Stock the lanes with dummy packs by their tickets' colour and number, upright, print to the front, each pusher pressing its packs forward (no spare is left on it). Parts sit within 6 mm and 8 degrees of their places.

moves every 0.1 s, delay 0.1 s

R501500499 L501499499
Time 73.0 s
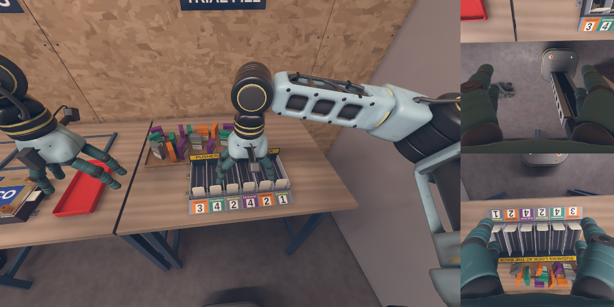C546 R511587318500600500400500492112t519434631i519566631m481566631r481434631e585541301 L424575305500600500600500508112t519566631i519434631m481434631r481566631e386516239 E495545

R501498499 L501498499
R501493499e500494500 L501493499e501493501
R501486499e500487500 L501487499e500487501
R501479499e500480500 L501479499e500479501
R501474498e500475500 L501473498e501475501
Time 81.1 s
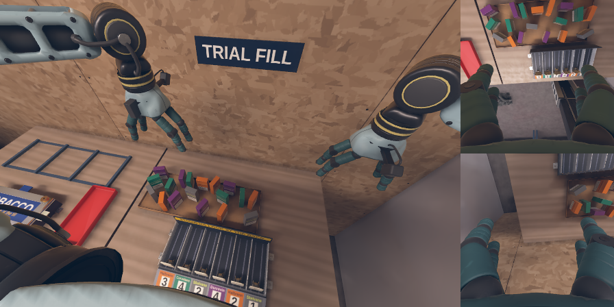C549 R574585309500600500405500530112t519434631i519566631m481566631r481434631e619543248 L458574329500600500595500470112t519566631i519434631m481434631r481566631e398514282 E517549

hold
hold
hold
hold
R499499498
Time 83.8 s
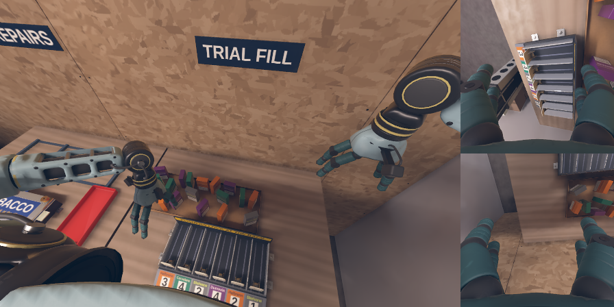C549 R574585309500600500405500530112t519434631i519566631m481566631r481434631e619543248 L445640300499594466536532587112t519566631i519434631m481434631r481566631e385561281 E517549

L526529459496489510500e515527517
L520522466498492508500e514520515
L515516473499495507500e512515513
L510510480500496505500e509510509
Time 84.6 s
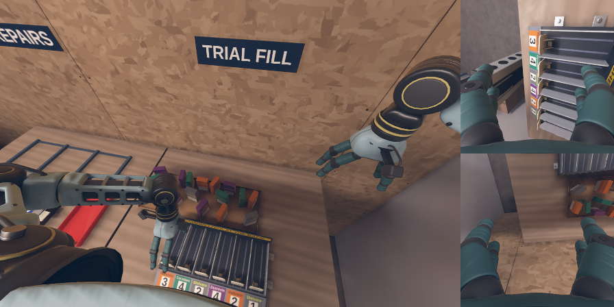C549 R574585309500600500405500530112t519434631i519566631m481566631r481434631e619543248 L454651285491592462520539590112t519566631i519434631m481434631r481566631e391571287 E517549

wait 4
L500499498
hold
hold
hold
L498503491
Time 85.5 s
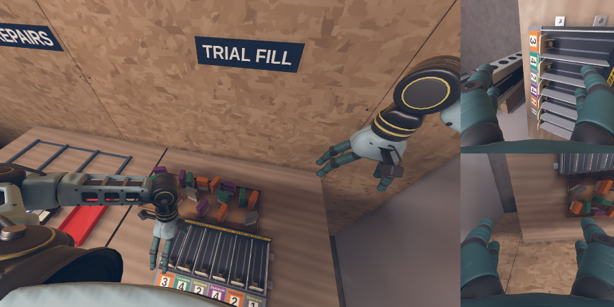C549 R574585309500600500405500530112t519434631i519566631m481566631r481434631e619543248 L454651285492592462520539590112t519566631i519434631m481434631r481566631e391571287 E517549

L497507482
L493514465
L491520451
L488524441
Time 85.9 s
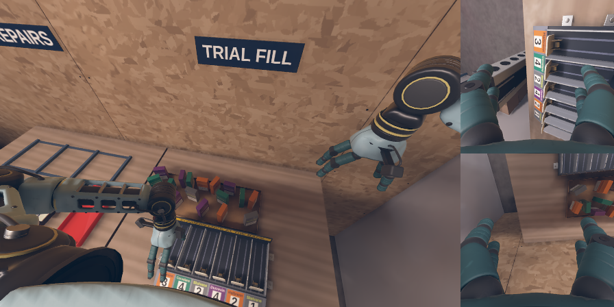C549 R574585309500600500405500530112t519434631i519566631m481566631r481434631e619543248 L452655275491592462520539590112t519566631i519434631m481434631r481566631e389571284 E517549

L488526439
L490528446
L492529459
L496528479
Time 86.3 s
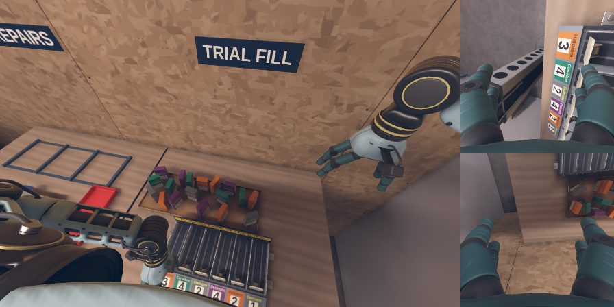C549 R574585309500600500405500530112t519434631i519566631m481566631r481434631e619543249 L449663259492592462520539590112t519566631i519434631m481434631r481566631e388573281 E517549

L500525497
L504517515
R500500499 L506509527
L509503540
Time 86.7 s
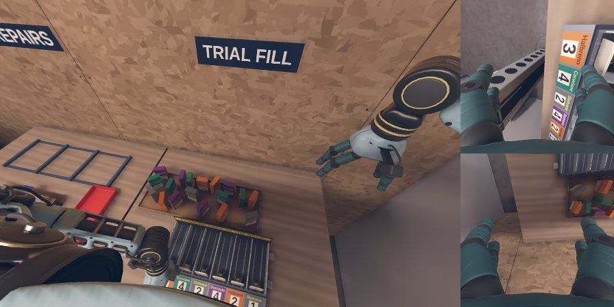C549 R574585309500600500405500530112t519434631i519566631m481566631r481434631e619543249 L449671258492592462520539590112t519566631i519434631m481434631r481566631e390578281 E517549

L511501549
L513501557500500500500t500503499r500508497e514506519
L513501560t500505498r500512496e516506520
L513501556r500515495
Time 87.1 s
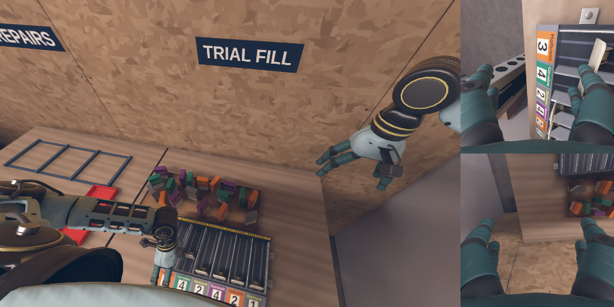C549 R574585309500600500405500530112t519434631i519566631m481566631r481434631e619543250 L453671276491592461520540590112t519562633i519434631m481434631r481556634e394580288 E517549

L511501548t500507497r500517494
L508501534t500507497r500518493
L505500522t500507497r500519492
L502497511r500518492
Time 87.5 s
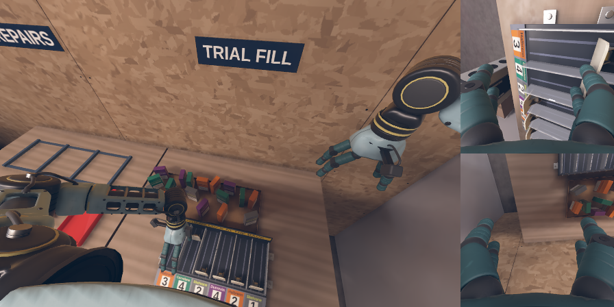C549 R574585309500600500405500530112t519434631i519566631m481566631r481434631e619543249 L456671287491592461520540589112t519565631i519434631m481434631r481561633e397581290 E517549

L501492504t500504498r500517492
L502486495t500501500
L505480488t500500501r500509495
L510480477t500498501
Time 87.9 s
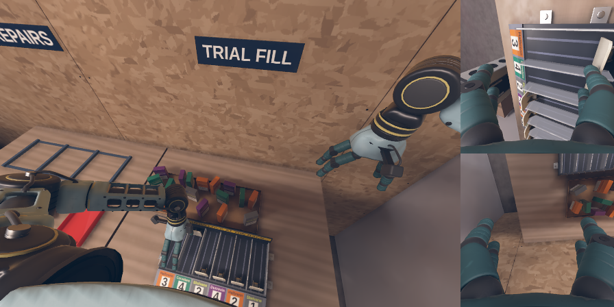C549 R574585309500600500405500530112t519434631i519566631m481566631r481434631e619543248 L457668287491592461520540590112t519569630i519434631m481434631r481573628e397580290 E517549

L516482466t500497501r500504498
L524488454r500493503
L530494446r500490505
L535498441r500490504
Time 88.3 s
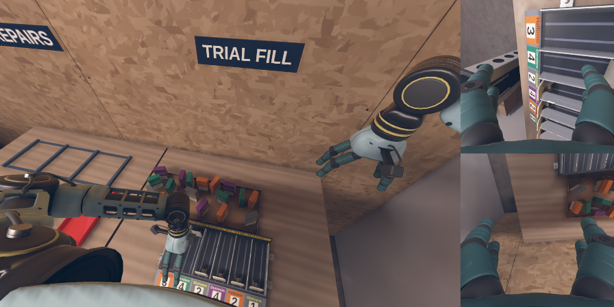C549 R574585309500600500405500530112t519434631i519566631m481566631r481434631e619543248 L463663274491592462520539590112t519566631i519434631m481434631r481572628e398583289 E517549

L536501439r500494503
L534504443
L530507449
L524512462
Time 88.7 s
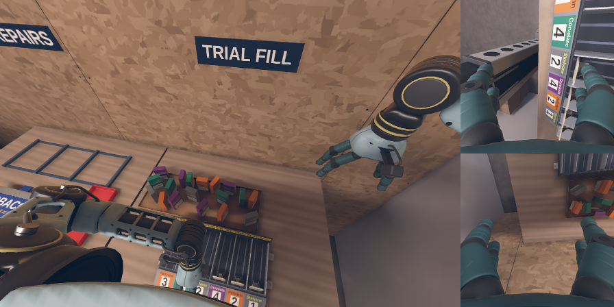C549 R574585309500600500405500530112t519434631i519566631m481566631r481434631e619543248 L475665255491592462520539590112t519566631i519434631m481434631r481566631e407595288 E517549

L518515476e521520498
L512517494
L508515510
L507510525
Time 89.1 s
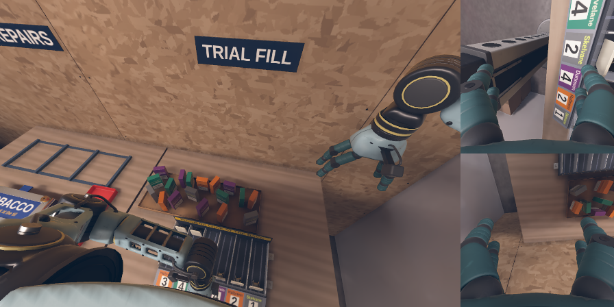C549 R574585309500600500405500530112t519434631i519566631m481566631r481434631e619543249 L480669250491592461520540590112t519566631i519434631m481434631r481566631e412599288 E517549

L507506537
L509503547
L511502554r500505498
L512501557t500504499r500508497
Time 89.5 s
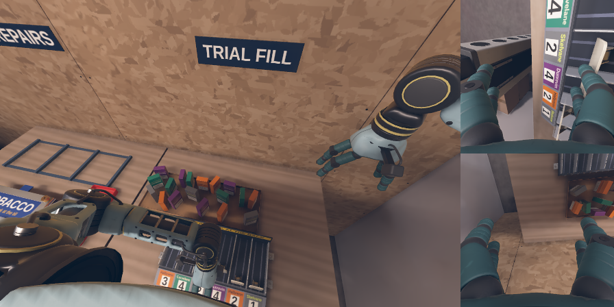C549 R574585309500600500405500530112t519434631i519566631m481566631r481434631e619543250 L483671264491592461520540589112t519563632i519434631m481434631r481559634e415598293 E517549

L511501554t500505498r500510496
L509500545t500506498r500512495
L507500535t500507497r500513494
L505500524t500507497r500513494
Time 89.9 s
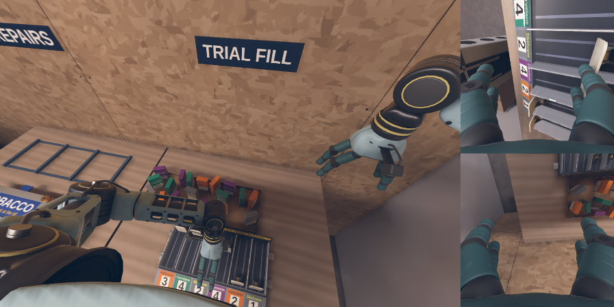C549 R574585309500600500405500530112t519434631i519566631m481566631r481434631e619543249 L486671278491592461520540589112t519564632i519434631m481434631r481562633e419597296 E517549

L503500515r500513495
Lt500505498r500512495
Lt500501500r500506498
Lt499500500
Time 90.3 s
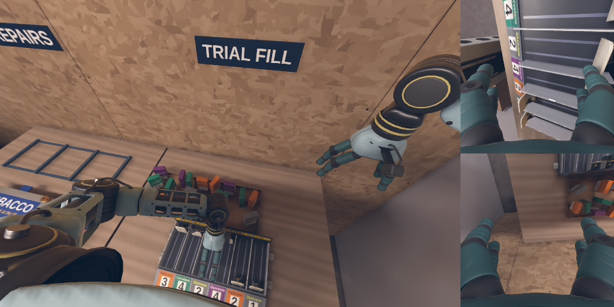C549 R574585309500600500405500530112t519434631i519566631m481566631r481434631e619543249 L487671281491592461520540589112t519568630i519434631m481434631r481568630e420596297 E517549

Lr500505498
Lr500504498
Lt500499500
L499498501r500504498
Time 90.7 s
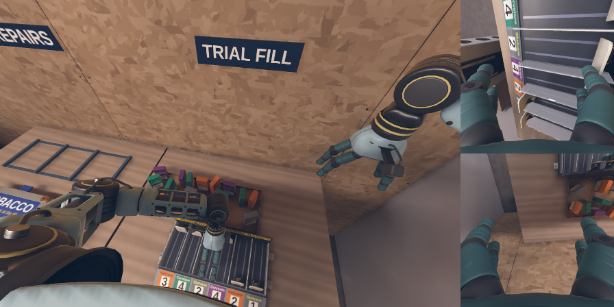C549 R574585309500600500405500530112t519434631i519566631m481566631r481434631e619543249 L487671282491592461520540589112t518567631i519434631m481434631r481568631e420596297 E517549

L499495500t501500500r500504498
L500489496r500504498
L502483491r500503498
L506480482t500499500
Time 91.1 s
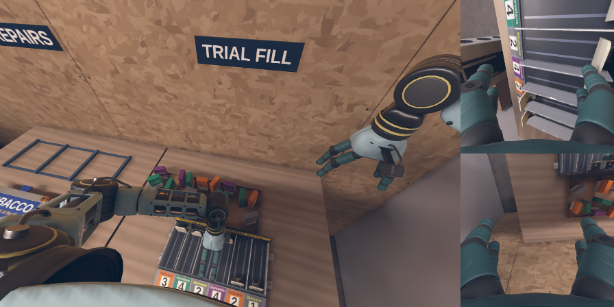C549 R574585309500600500405500530112t519434631i519566631m481566631r481434631e619543248 L487668281491592461520540590112t519567631i519434631m481434631r481570630e419596297 E517549

L512481471r500498501
L520486459r500496502
L527492449
L533497443
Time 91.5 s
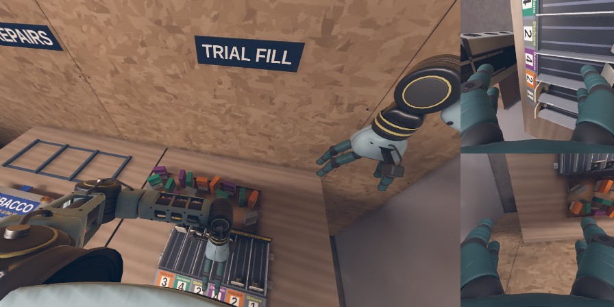C549 R574585309500600500405500530112t519434631i519566631m481566631r481434631e619543248 L493663269491592462520539590112t519566631i519434631m481434631r481567631e423599296 E517549

L535500440
L534502442
L532505446
L527509456
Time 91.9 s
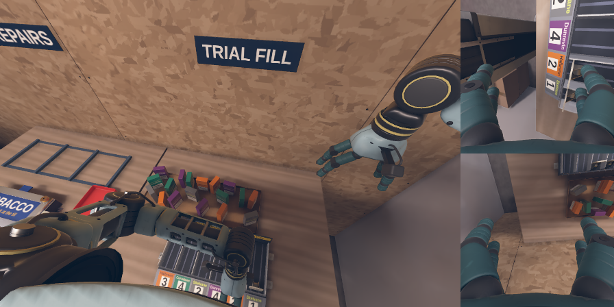C549 R573585309500600500405500530112t519434631i519566631m481566631r481434631e619543248 L503664252491592462520539590112t519566631i519434631m481434631r481567631e433605292 E517549

L520514469
L513517485
L509516503
L507513518
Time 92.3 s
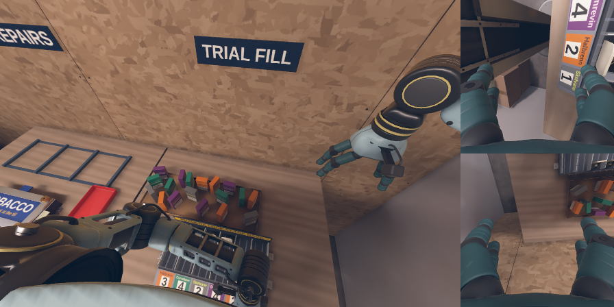C549 R573585309500600500405500530112t519434631i519566631m481566631r481434631e618543249 L511669243491592461520540590112t519566631i519434631m481434631r481567631e443611287 E517549

L507508532
L508504541
L510502552t500503499
L511501556t500505499r500507498
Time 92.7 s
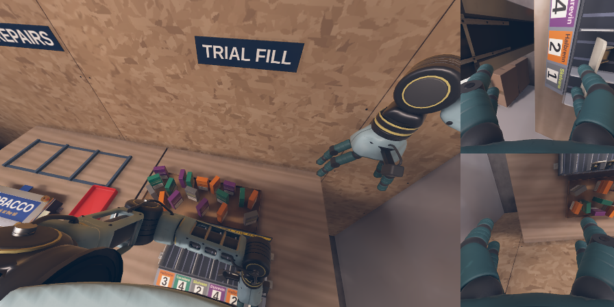C549 R574585309500600500405500530112t519434631i519566631m481566631r481434631e619543249 L513671252491592461520540589112t519562632i519434631m481434631r481560633e444609290 E517549

L511501556t500506498r500509496
L510501550t500507498r500511496
L508501541t500508497r500512495
L505501529t500508497r500513495
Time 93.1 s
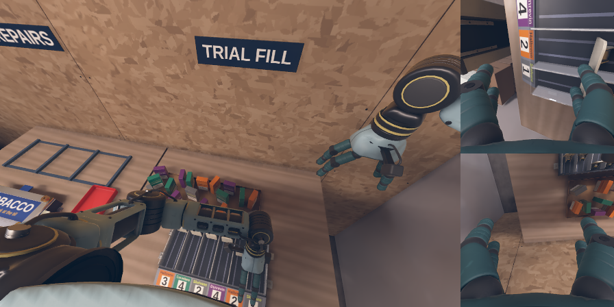C549 R574585309500600500405500530112t519434631i519566631m481566631r481434631e619543249 L517671269491592461520540589112t519563632i519434631m481434631r481560633e447606295 E517549

L503500519501500500500t500507497r500514494
L501498510t500507497
L499493504r500511495
L499483501t500501499r500506497
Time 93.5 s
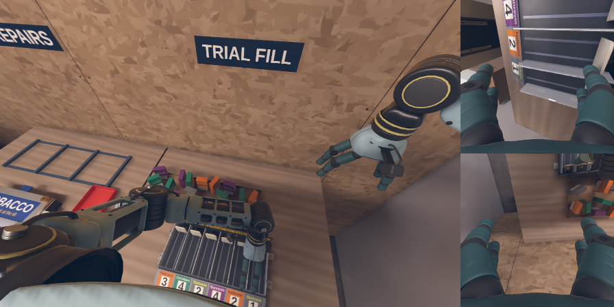C549 R574585309500600500405500530112t519434631i519566631m481566631r481434631e618543249 L518671274491592461520540589112t519568630i519434631m481434631r481568630e448604296 E517549

L499471502r500505498
L500461505t500499500r500504498
L501455509t500498501r500502499
L501458510t500497502r500496502
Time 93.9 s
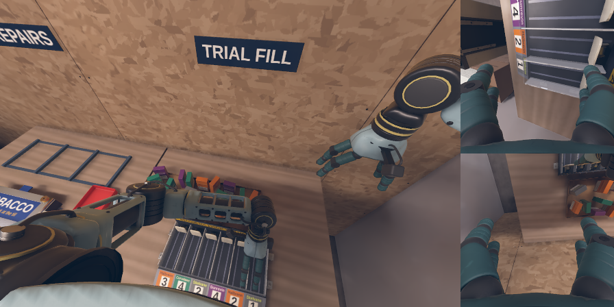C549 R573585309500600500405500530112t519434631i519566631m481566631r481434631e619543248 L519660276491592462520539590112t519568630i519434631m481434631r481573628e447602299 E517549

L501467509t500498501r500494503
L500479506
L500489503r500496501
hold
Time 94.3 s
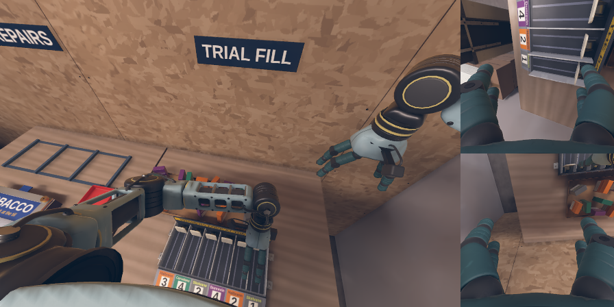C549 R573585309500600500405500530112t519434631i519566631m481566631r481434631e619543248 L519651278491592462520539590112t519566631i519434631m481434631r481567631e447599301 E517549

Lr500499500
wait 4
L498500499
hold
hold
hold
L496500502501497500500t500494500i500506500m500506500r500493500
